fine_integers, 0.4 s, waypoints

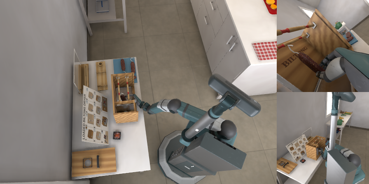R 21 727 852, -61 79 -1, 79 61 -1, 11, tips 15 32 124, 21 58 125, 4 58 125. Base. Camera -460 330 2426, 35 20 -92, 51 -86 1
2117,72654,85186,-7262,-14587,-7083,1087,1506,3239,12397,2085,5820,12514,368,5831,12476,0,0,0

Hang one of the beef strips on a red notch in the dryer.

427,74890,85156,-6940,-14653,-7018,0,1604,4376,12068,2050,5183,12289,408,5494,12397,-26,0,1
